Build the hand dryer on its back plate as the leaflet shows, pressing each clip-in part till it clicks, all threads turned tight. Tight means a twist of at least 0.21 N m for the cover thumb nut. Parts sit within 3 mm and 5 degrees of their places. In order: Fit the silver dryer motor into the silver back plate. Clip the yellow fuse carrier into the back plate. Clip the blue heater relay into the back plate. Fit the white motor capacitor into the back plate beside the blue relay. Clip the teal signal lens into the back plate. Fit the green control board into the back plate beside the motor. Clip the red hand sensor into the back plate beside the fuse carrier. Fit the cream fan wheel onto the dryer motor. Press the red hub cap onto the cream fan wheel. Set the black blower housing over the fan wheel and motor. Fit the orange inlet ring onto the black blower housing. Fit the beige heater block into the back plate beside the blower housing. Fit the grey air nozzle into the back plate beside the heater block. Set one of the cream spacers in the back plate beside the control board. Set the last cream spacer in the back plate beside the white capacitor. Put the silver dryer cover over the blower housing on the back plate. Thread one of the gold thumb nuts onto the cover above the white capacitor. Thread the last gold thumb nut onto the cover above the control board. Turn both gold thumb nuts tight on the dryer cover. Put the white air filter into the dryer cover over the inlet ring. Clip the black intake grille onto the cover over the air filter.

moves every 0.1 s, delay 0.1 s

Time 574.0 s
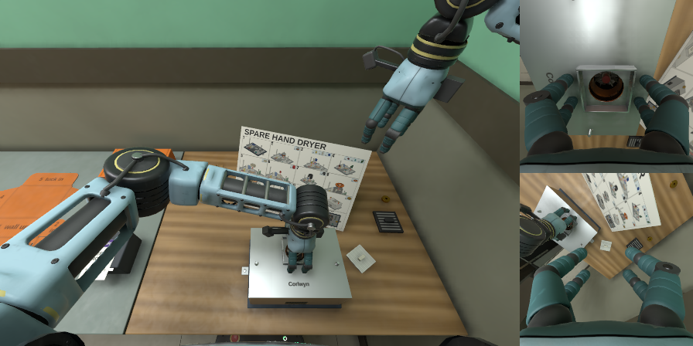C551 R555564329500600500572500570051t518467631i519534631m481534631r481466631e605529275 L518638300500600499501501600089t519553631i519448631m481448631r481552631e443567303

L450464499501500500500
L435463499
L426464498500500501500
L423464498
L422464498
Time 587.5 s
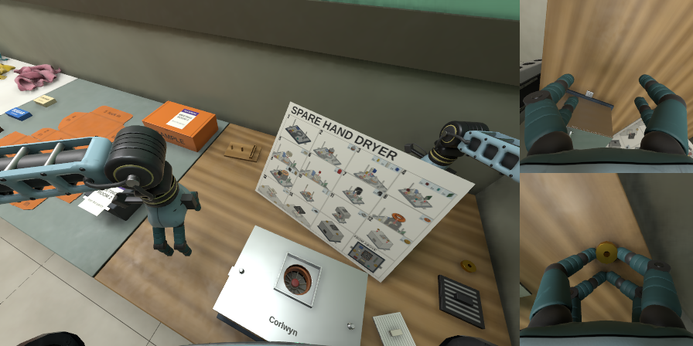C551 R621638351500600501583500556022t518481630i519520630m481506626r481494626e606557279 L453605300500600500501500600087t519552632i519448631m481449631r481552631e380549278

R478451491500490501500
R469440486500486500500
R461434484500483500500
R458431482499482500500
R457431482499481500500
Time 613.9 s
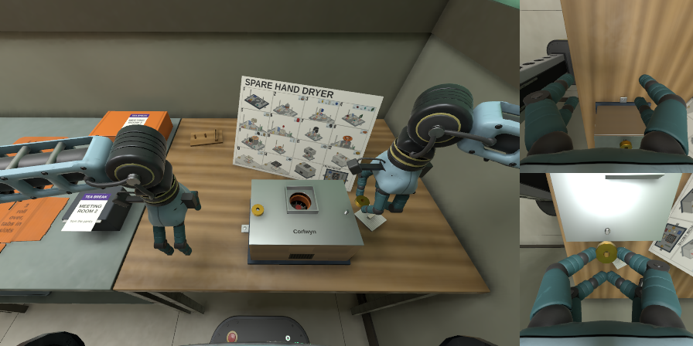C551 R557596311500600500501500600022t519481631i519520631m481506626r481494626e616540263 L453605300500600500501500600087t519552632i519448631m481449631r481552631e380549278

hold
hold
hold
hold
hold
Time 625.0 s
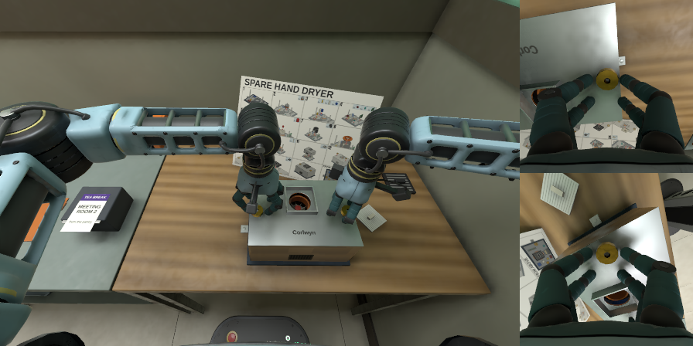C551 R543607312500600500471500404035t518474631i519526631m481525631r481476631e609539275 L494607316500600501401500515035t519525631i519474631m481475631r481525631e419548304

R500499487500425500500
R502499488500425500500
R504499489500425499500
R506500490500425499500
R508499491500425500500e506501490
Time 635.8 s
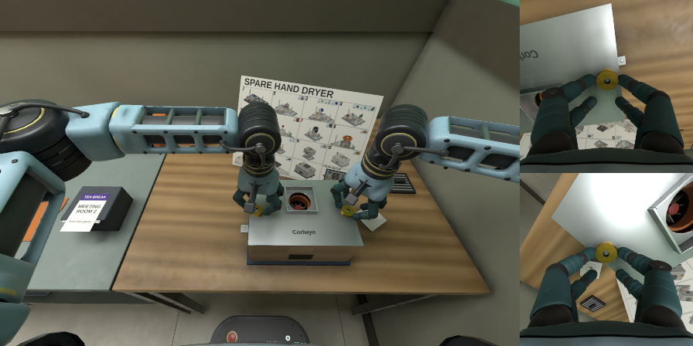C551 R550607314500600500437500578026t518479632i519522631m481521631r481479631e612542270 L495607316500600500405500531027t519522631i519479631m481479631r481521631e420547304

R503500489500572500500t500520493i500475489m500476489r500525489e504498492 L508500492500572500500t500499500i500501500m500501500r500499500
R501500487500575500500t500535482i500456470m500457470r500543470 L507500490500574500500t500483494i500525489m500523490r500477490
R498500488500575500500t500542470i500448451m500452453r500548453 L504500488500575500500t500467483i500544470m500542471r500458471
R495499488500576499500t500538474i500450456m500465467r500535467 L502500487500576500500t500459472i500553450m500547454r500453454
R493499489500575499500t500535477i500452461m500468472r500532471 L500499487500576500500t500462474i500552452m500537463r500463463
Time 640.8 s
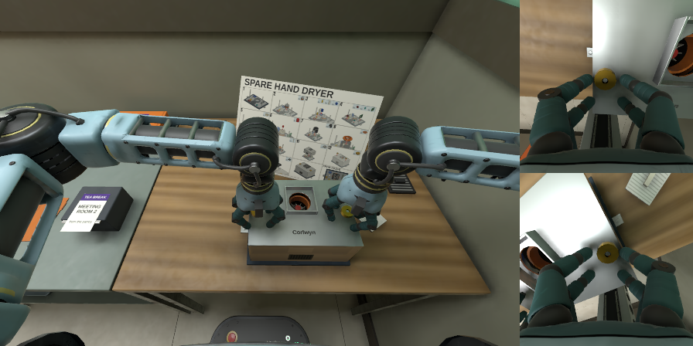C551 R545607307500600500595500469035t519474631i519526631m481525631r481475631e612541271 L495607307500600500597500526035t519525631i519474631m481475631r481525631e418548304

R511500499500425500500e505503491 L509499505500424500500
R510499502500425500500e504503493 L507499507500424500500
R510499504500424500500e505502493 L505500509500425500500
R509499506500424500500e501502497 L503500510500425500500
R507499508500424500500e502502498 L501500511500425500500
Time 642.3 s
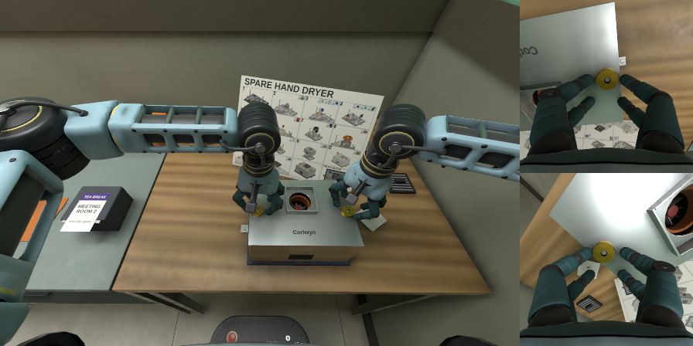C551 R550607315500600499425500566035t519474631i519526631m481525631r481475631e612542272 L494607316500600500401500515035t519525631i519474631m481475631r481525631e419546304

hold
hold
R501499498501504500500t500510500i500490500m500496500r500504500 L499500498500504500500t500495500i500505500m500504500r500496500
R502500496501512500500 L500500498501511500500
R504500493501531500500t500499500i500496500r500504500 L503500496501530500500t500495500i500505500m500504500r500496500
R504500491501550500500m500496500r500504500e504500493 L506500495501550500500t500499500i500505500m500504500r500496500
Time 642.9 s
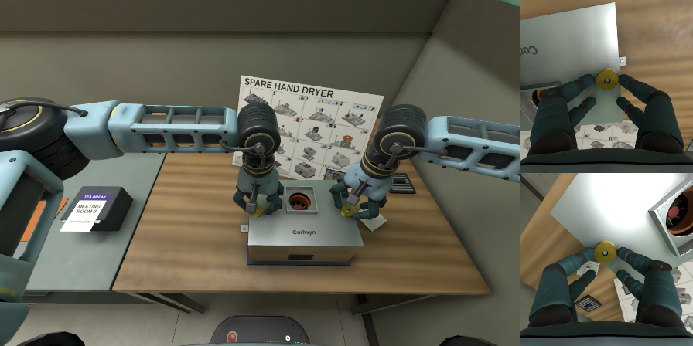C551 R550607315500600500429500570025t519479631i519520631m481522631r481478631e612542270 L494607316500600500402500520028t519522631i519478631m481478631r481522631e419546304

R504500489500565500500m500496501r500504501e505500492 L508500493500565500500i500505500m500504500r500496500
R503500488500572500500r500504500e505499492 L508499492500572500500t500501500i500500501m500504500r500496500
R501500487500575500500t500501500i500498500m500500501r500501500e503499494 L506499490500575500500t500491497i500512496m500510497r500490497
R498500487500576500500t500518494i500473489m500477489r500524489 L504499488500575500500t500474488i500535480m500533482r500467482
R495499488500575500500t500533484i500454470m500458470r500542470 L502500487500576500500t500462476i500551458m500546461r500454461
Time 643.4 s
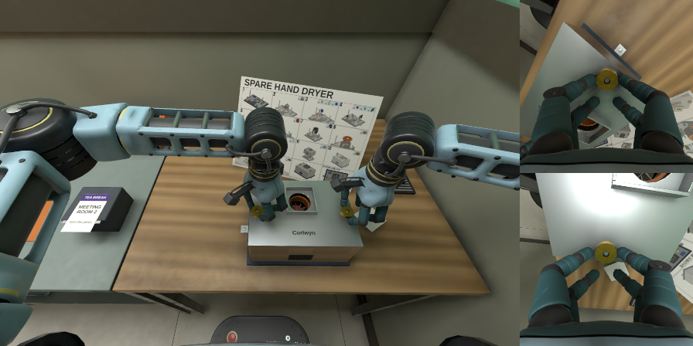C551 R552608311500600501510499600028t519476631i519520631m481518631r481482631e614542267 L497607314500600500454500589025t519521631i519480631m481486630r481514629e421547304

R493499488500575500500t500538475i500448451m500452453r500547454 L500499487500575500500t500460472i500553450m500541459r500460459
R491499489500575500500m500463463r500537463 L497499487500575500500t500460473m500538462r500463463
R489499491500576500500t500538475i500448449m500462461r500538462e497498506 L495499487500575500500t499461474
R488499494500576501500i500448450m500462462e496495507 L493499488500575500500i500553449
R487499496501576501500t499537476e494494509 L491499490500576500500
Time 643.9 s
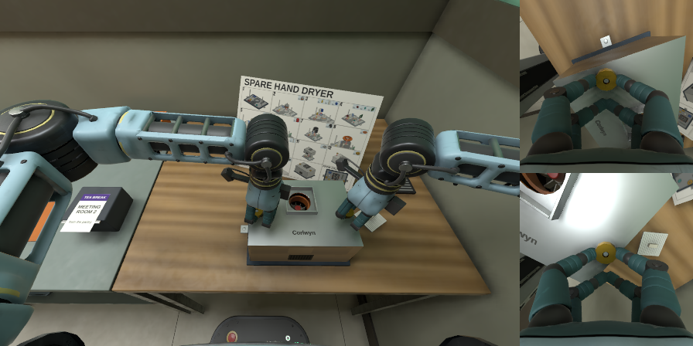C551 R549608307501600500590499543020t519481629i519517631m481505626r481496625e613542268 L497608309500600500553500585021t518518629i519481631m481496625r481504625e420548304

R487499499501576501500e492495511 L489499492500575499500
R487499501501575501500e493496511 L488499494500575499500
R488498503500575501500e493496511 L488499496500575499500
R489498505500575501500e491495512 L487499498500576500500
R490498508500576501500 L488499501500576500500
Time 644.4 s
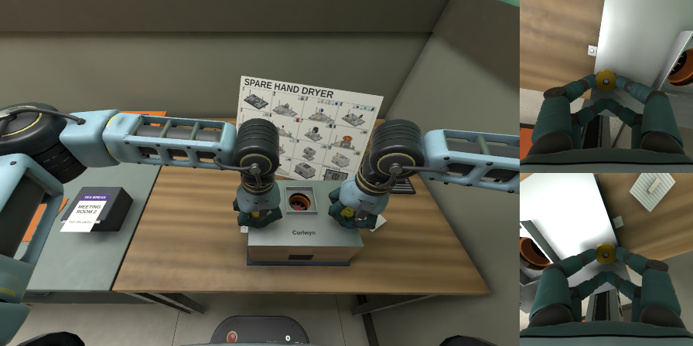C551 R545608307500600500583500444020t517481629i519518631m481505626r481496625e611540272 L493608307500600500600500498021t517518629i519481631m481496625r481504625e416548303

R492499509501576500500 L488499503500575500500
R494499510501576500500 L490499506500575499500
R497499511501575500500 L491499507500575499500
R500498511501575500500e497499504 L493499509500576499500t502462475e495498499
R502498511501575500500e499498502 L496499510500576499500
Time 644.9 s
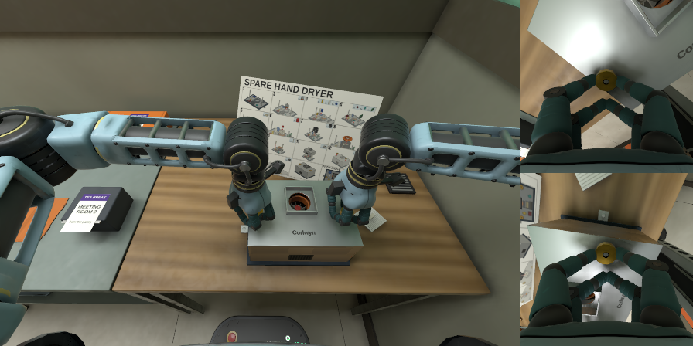C551 R542608311500600500494500400020t517481629i519518631m481505626r481496625e608540276 L489608309500600500550500413021t517518629i519481631m481496625r481504625e413549302

R504498510501576500500e500496500 L498499511500576500500
R507499509501576500500e500497499 L501499511500575500500
R509499507501576500500 L504499510500575500500
R510498505501575500500 L506499509500575500500
R511498503501575500500t502537476i499448448 L508499507500576500500
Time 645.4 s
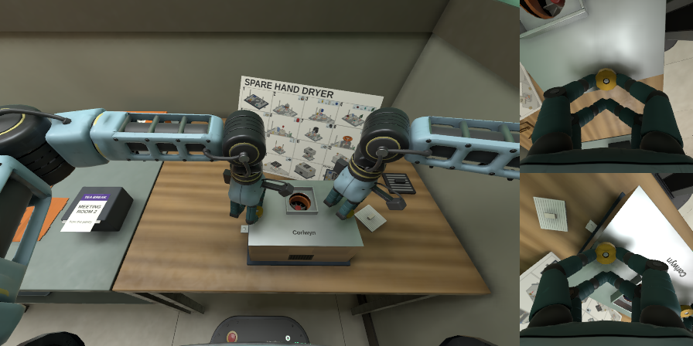C551 R545608315500600500411500454020t517481629i519517631m481505626r481496625e609539275 L489608314500600500451500413021t520518629i519481631m481496625r481504625e414548302

R511499501501572500500 L509499505500572500500
R508499500501553500500 L507499503499553500500
hold
R502498498500512499500
Re499496501
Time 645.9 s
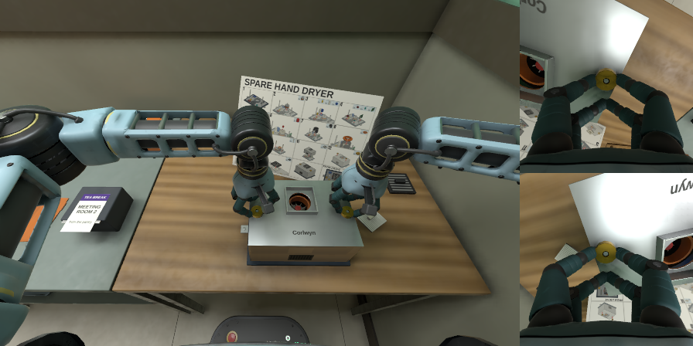C551 R548608316499600501404499528020t521481629i519517631m481505626r481496625e611540272 L492608316500600500404500471021t520518629i519481631m481496625r481504625e416549303

Rt498537476 L500499498500501500500
hold
hold
hold
R499498500499495500500t500521491i500466480m500477484r500523484 L500497498500496500500t499478490i500535480m500523484r500478484
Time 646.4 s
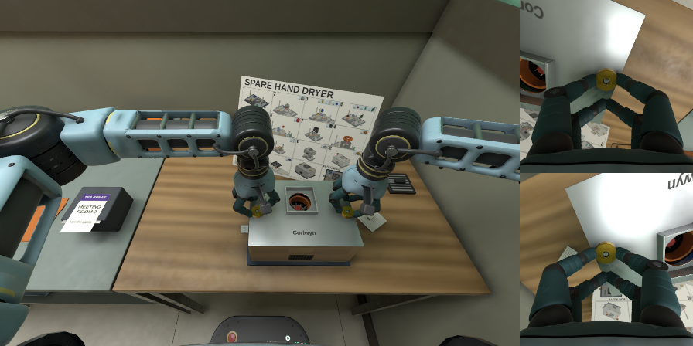C551 R548608315500600501405500530020t519481629i519517631m481505626r481496625e611540272 L492608316500600500404500473021t520518629i519481631m481496625r481504625e417549303

R498497500499488500500t501500500i500501500m500499500r500499500 L499496497500488501500t500499500i500499500m500499500r500499500
R495497500499469500500t500498500i500502500m500502500r500498500 L496496496500469501500t500502500i500498500m500498500r500502500
R492497500499449499500t500496500i500504500m500504500r500496500 L494497494500449501500t500504500i500496500m500496500r500504500
R489498498499434500500i500503500m500504500e494498509 L492498492500435500500t500505500i500495500m500490502r500511502
R488499496500427500500r500498500e494498508 L492499491500428500500t499506501m500487504r500513504
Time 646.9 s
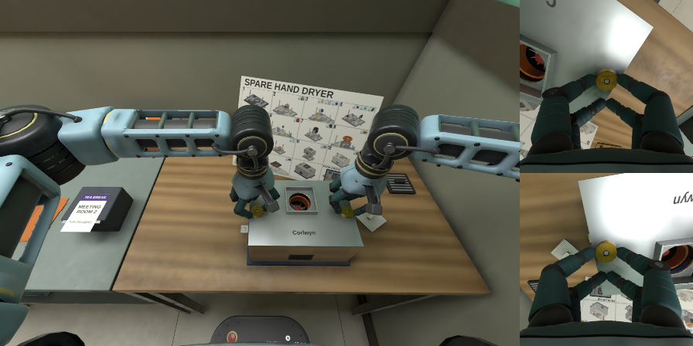C551 R547607316500600500400500495028t519478629i519522631m481508626r481492626e609540274 L491607315500600500419500441028t520522630i519478631m481492626r481508626e415549303

R489499493500426500500e495498506 L493500489500426500500t499505501m500486504r500513504
R490499491500425500500t500502500i500502500m500507502r500492502e496499505 L495500488500425500500t499501501m500490503r500510503
R492499490500425500500t500500501m500511503r500488504e498501503 L498500487500425500500m500493502r500507502
R494500488500424500500t499499501m500512503r500487504e499501501 L500499487500424500500m500496501
R496500487500424500500t499498501i500501500m500509503r500490503 L503499488500424500500e504497501
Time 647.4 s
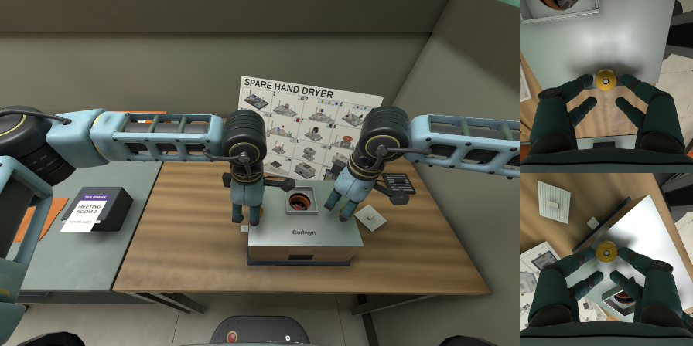C551 R543607313500600500452500412031t519477630i519524631m481517629r481484628e608539276 L489607311500600500507500400035t519526631i519475631m481476631r481523631e413549302

R499499487500424500500t499498501i500501500m500506502 L505499489500424500500e504496501
R501499487500425500500m500504501r500496501 L507500490500425500500r500501500
R504499488500425500500e505506493 L509500491500425500500
R506499489499425500500e505502493 L510499494500425501500
R507500491499425500500e508502491 L511500496500425501500
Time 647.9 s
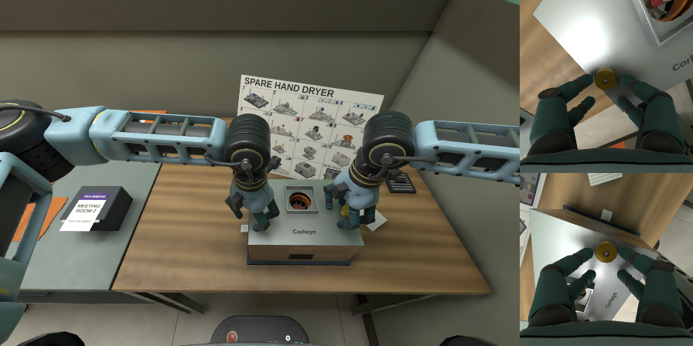C551 R543606309501600500551500414034t518475631i519525631m481525631r481476631e610540273 L492606307500600500590500455035t519526631i519474631m481475631r481525631e416546303

R509500492499424501500e506502490 L511500498500425501500
R510500494500424501500r500499500 L511500501501425500500
R511499497500424501500 L510499503501425500500
R511499499500425500500 L509499506501425500500
R511499502500425500500 L507499507500424500500
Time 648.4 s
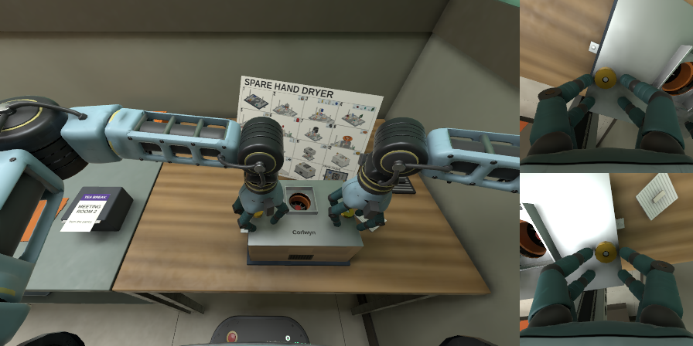C551 R547607307500600500600500501034t518475631i519525631m481525631r481475631e613542269 L496607308500600500584500554035t519526631i519474631m481475631r481525631e420546304

R510500504500425500500e504503494 L505500509500424500500
R509500506500424500500e501499497 L503500510500424500500
R507499508500424500500 L501500511501425500500
R505499509500424500500 L499499511501425500500
R503499510500424500500 L496499510501425500500
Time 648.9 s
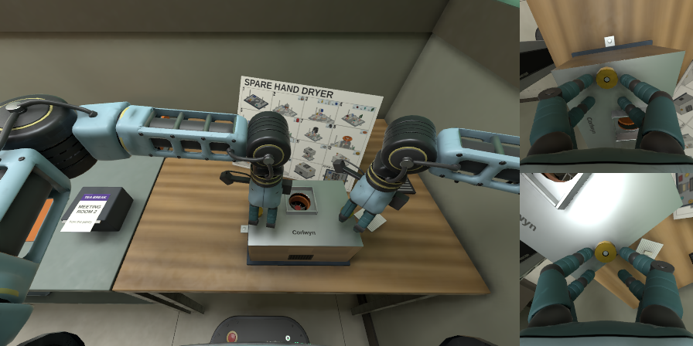C551 R551607309500600500550500586034t518475631i519525631m481525631r481474631e614543267 L498607312500600500496500600035t519526631i519474631m481475631r481525631e422546304

R500499511500424500500 L494499509500425500500
R498499511500425500500e496498508 L492500508500425500500
R495499510500425500500e493497511 L490500507500425500500
R494500509500428500500e493497511 L489500505500429500500
R494500506500447500500 L491499503500448500500
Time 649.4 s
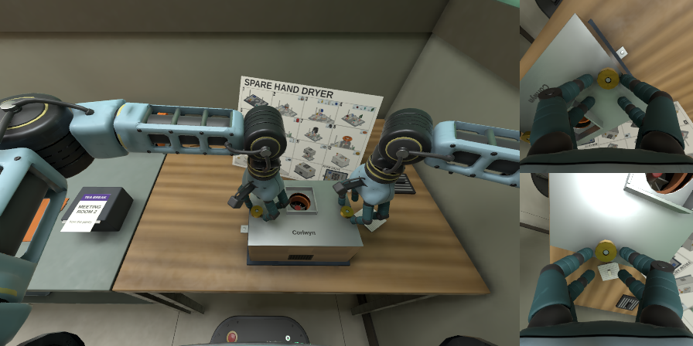C551 R551607313500600499452501587034t518475631i519525631m481525631r481474631e613542270 L496607316500600500412500548035t519526631i519474631m481475631r481525631e420545304

R496499503 L494499500500470500500
R498499500500488500500
hold
hold
hold
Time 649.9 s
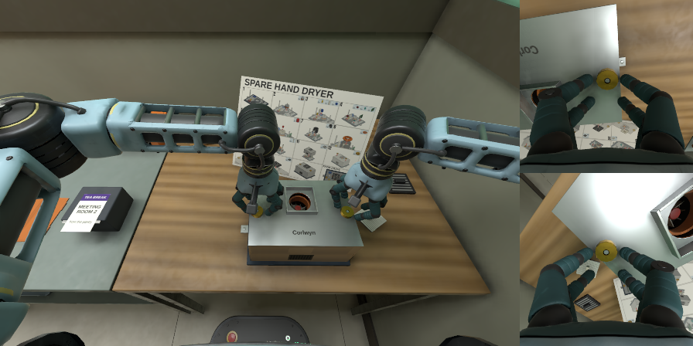C551 R550607315500600500423501564034t518475631i519525631m481525631r481474631e612542271 L494607316500600500401500514035t519526631i519474631m481475631r481525631e419545304

hold
R499501499500505500500t500511500i500489500m500489500r500511500 L500501500500504500500t500489500i500511500m500510500r500489500
R499502498501512500500t500511497i500483495m500485496r500516496 L501502500500512500500t500489497i500516495m500516495r500484495
R501502495501531500500t500504500i500496500m500497500r500503500 L503502499500531500500t500496500i500504500m500504500r500496500
R503501492501551500500t500499500i500501500m500497501r500504501 L507501496500552500500t500498499i500502499m500503500r500497500
R504500489500567500500t500517494i500476490m500481492r500519492e506502491 L508500494500567500500t500480493i500528488m500522490r500478490
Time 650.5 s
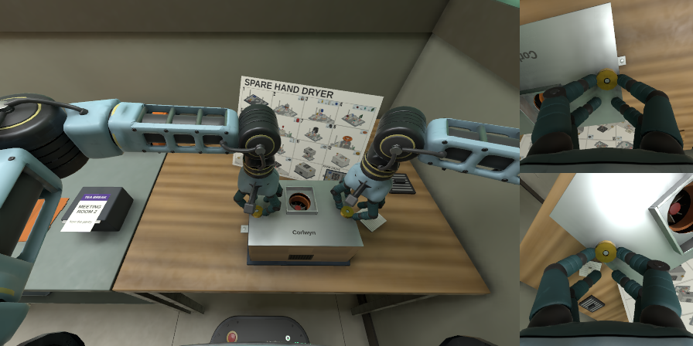C551 R550608314500600500436500577025t518479631i519520631m481516630r481484630e613543270 L495608316500600500405500532025t519521631i519480631m481485630r481515629e420546304

R503500488500574500500t500532483i500456471m500460473r500540473e504500492 L508500491500574500500t500466481i500547467m500542469r500458469
R500499487500577500500t501541471i500447451m500454453r500546453e504499493 L506500490500576500500t500459472i500553451m500545455r500455455
R498499487500577500500t501539473i500448451m500462461r500538461e501499496 L504500488500577499500m500538461r500462461
R495499488500578500500t500539473i500448450m500462461r500538461e501499498 L502499487500577499500t499461473i500553449m500538461
R492499489500578500500e501499500 L499499487500577499500
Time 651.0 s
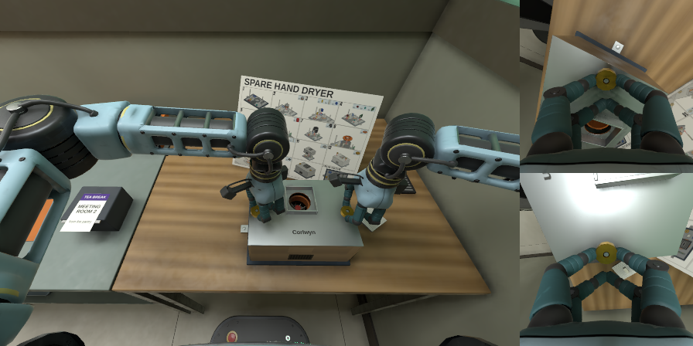C551 R551608310500600500531500595020t519482630i519518631m481504626r481496626e614543267 L498608313500600500477500597020t519518630i519481631m481496626r481504626e422546304

R490499491500578500500e499497503 L497499487500577500500
R489499493500577500500 L495500488500577500500
R488499495500577500500 L492500489500577500500
R487499497500577500500 L490499491500577500500
R487499500500578501500 L489499493500577500500
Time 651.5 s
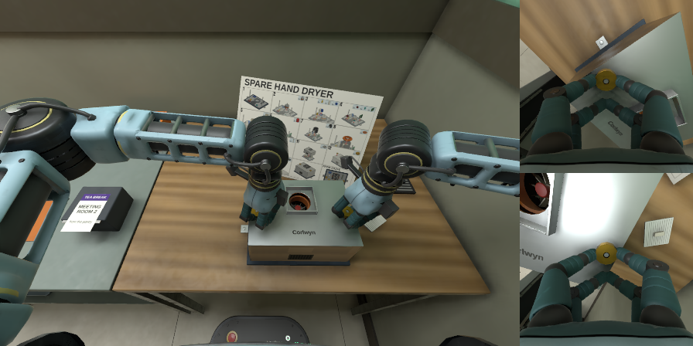C551 R548608307501600500598499519020t517482630i519518631m481504626r481496626e613542270 L496608309500600500573500568020t518518630i519481631m481496626r481504626e420547304

R487499502500578501500e491496512 L488499495500577500500
R488498504500578500500e492495512 L487499498500577500500
R489498506500576500500e491493512 L487499500500576500500
R491499507501567500500 L489499502499567500500
R494499507501557500500 L490499503499557499500
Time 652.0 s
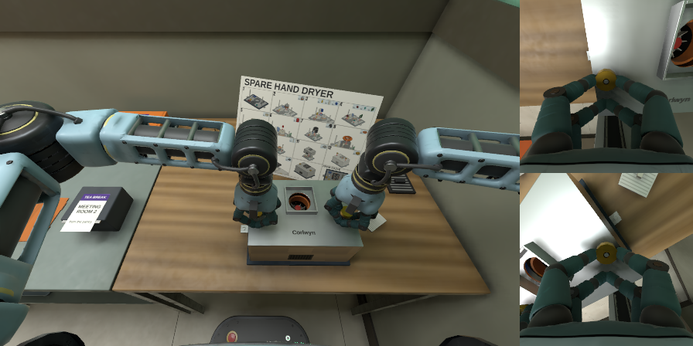C551 R543608308500600499565499424020t517482630i519518631m481504626r481496626e610541274 L492608307499600501596501470020t518518630i519481631m481496626r481504626e416548303

R495498506501549500500 L492499503499549499500
R497498506501546500500 L493499504500546499500
R497498506501544500500 L494499505500544500500
R498498506501544500500 L495499505500544500500
R499498506500544500500e497497503 L496499505500543500500e498498500
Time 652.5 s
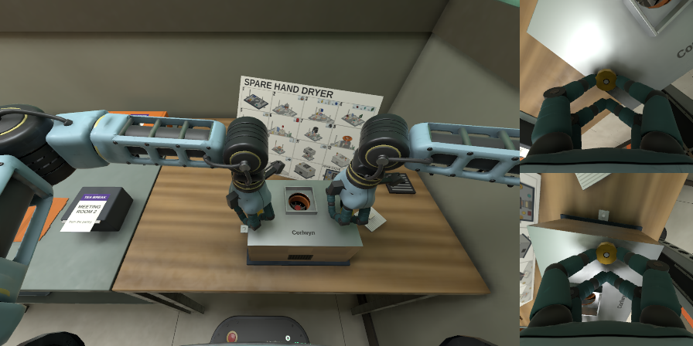C551 R542608311500600500502500400020t518482630i519518631m481504626r481496626e608541276 L489608309499600500556500417020t518518630i519482631m481496626r481504626e413548302

R500498506500544500500e498496502 L496499506500544499500e498497499
R501498506500544500500 L497499506500544499500
R502498506501544500500 L498499506500544499500
R502498505501544499500 L499499507500543500500
R503498505501544499500t501538474i500447449 L500499507500543500500
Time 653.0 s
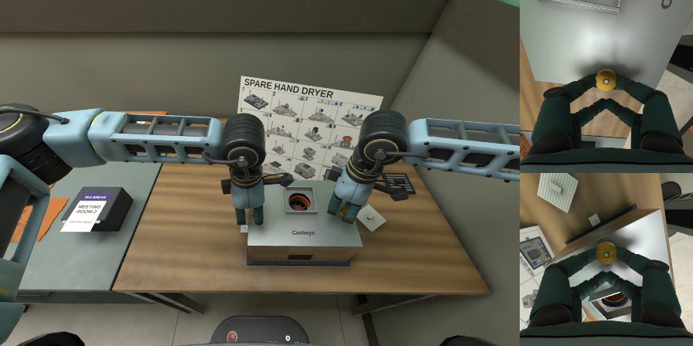C551 R543608314499600500445499416020t518482630i519518631m481504626r481496626e608540276 L488608312500600501499501400020t518518630i519481631m481496626r481504626e413548302

R504498504500543499500 L501499506500544500500
R504498504500543500500 L501499506499544500500
R505498503500544500500e502498497 L502499506499544500500
R505498502501544500500e501497497 L503499505499544500500
R506498501501544499500 L504499505500544500500
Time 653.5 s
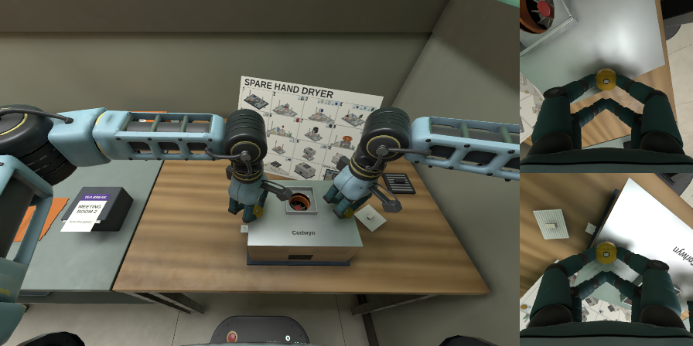C551 R545608315499600500407499462020t519482630i519518631m481504626r481496626e609540275 L489608314499600500443500418020t518518630i519482631m481496626r481504626e414548302

R505498501500542499500 L504499504500543500500t500461474i499553448
R498499499500496500500 L498500499500496500500
L497500497
hold
hold
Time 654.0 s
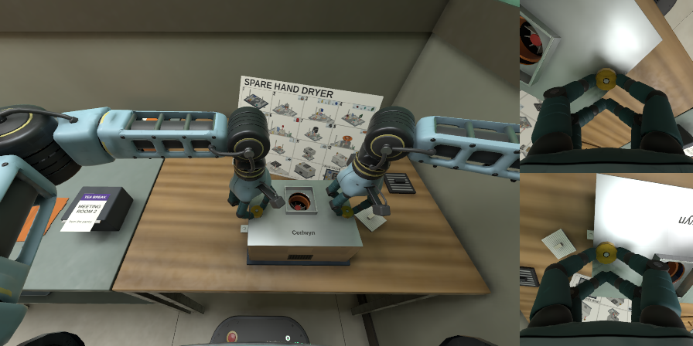C551 R546608316499600500402499480020t519482630i519518631m481504626r481496626e609540274 L490608315500600500429500430020t519518630i519482631m481496626r481504626e414549303

hold
R498497499500496499500t500533482i500452462m500467471r500533471
R497496499500490499500t500514495i500478490m500485491r500515491
R494496498500473499500t500499500i500501500m500501500r500499500
R492496496500456499500t500497500i500503500m500503500r500497500e495497506
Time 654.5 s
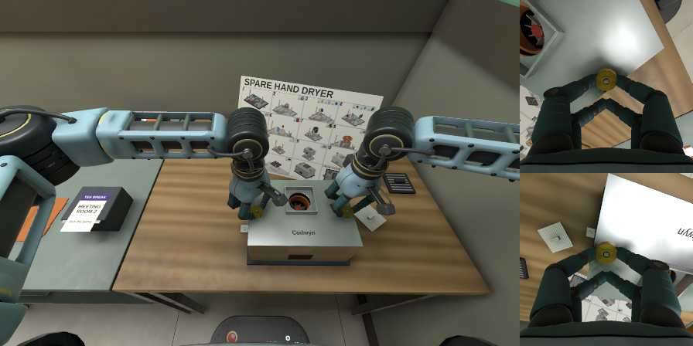C551 R546608316499600500404500471021t519481630i519519631m481505626r481495626e609540275 L490608315500600500431500427020t518518630i519482631m481496626r481504626e414549303

R491497494500443499500t500496500i500505500m500504500r500496500e496496505
R492498492500437499500t500494500i500506500m500512503r500488503
R493499491500435499500t499493501i500505500m500514504r500486504
R494499490499435500500t499496501i500502500m500514504r500486504
R496500489499435500500t500501500
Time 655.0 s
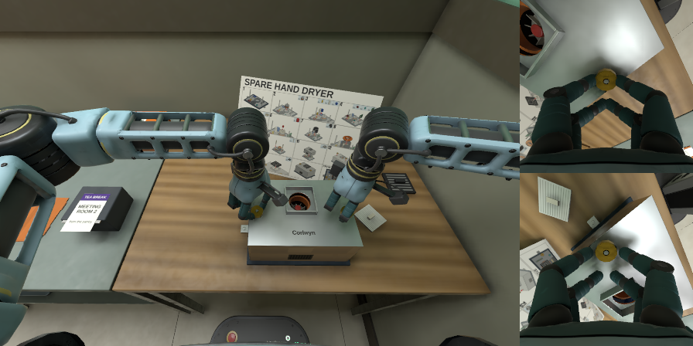C551 R543607313500600500453501412037t519473631i519526631m481517629r481483629e608540276 L490608315500600500432500427020t518518630i519482631m481496626r481504626e414549303

R498500489499438500500m500506501r500494501e502501498
R499500492500454500500t500502500e501498498 Lt501462475i499553447
R499499495e502498498
hold
hold
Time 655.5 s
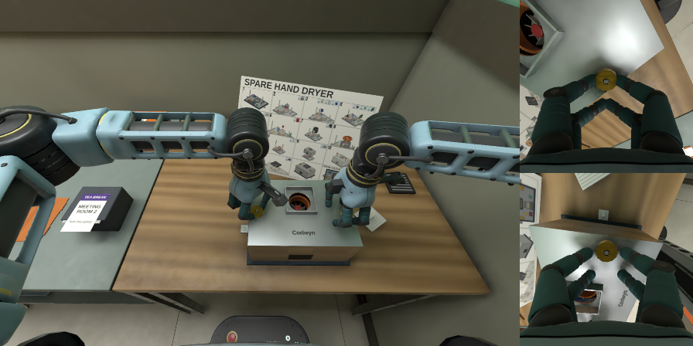C551 R542607311500600500517500401035t519474631i519526631m481525631r481475631e609540275 L490608315500600500431500427020t519518630i519482631m481496626r481504626e414549303

hold
hold
R500501500500504500500t500511500i500489500m500490500r500510500
R500502501500509500500t500511497i500484496m500485496r500516496
R500502502500520500500t500504500i500496500m500497500r500503500
R500501504500530500500t500499500i500501500m500497501r500503501
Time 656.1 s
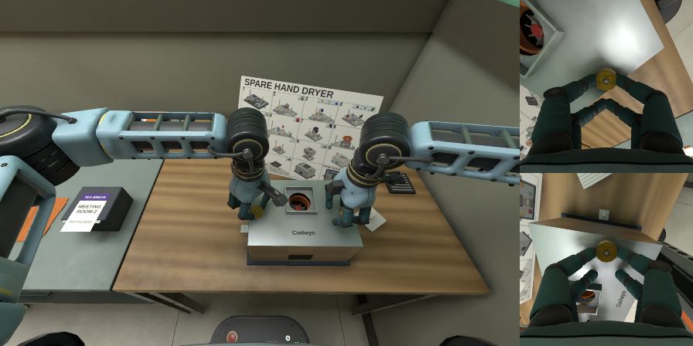C551 R542608311500600500512500401024t518480631i519521631m481516629r481485630e609540275 L490608315500600500431500427020t519518630i519482631m481496626r481504626e414549303

R500500505500538500500t500510497i500484495m500489497r500511496
R500500506501541500500t500527487i500461478m500465479r500536479
R501499505501541500500t500539474i500447455m500454457r500547457
R502499505501541500500t501540472i500447450m500461460r500539460e498497501
R502499505500542500500i500447450
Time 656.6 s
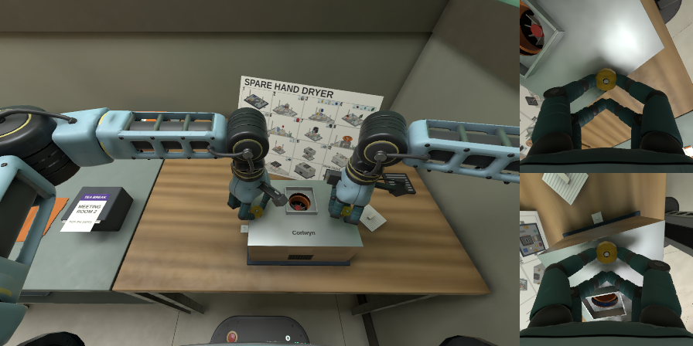C551 R543608313500600500463500407021t518482630i519520631m481505626r481496626e608541276 L490608315500600500431500427020t519518630i519482631m481496626r481504626e414549302

R503499504500542500500
R503498504500542500500t500539474
R504498503500541499500t499539474
R503498502500534499500
R498499498500490500500 L499499499500500500500
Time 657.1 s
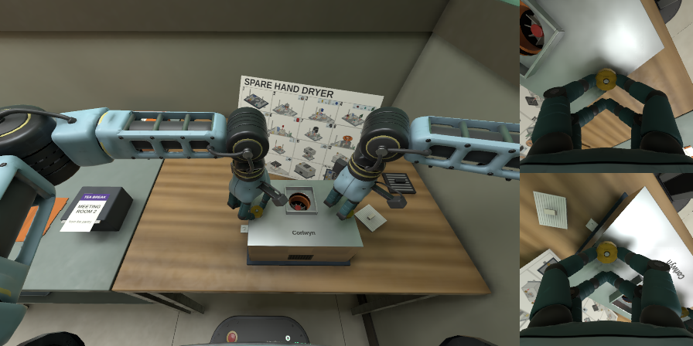C551 R544608315500600499419499441021t518482630i519520631m481505626r481496626e609540275 L490608315500600500431500427020t519518630i519482631m481496626r481504626e414549302

hold
hold
hold
hold
R500499499501508500500 L500500500500508500500
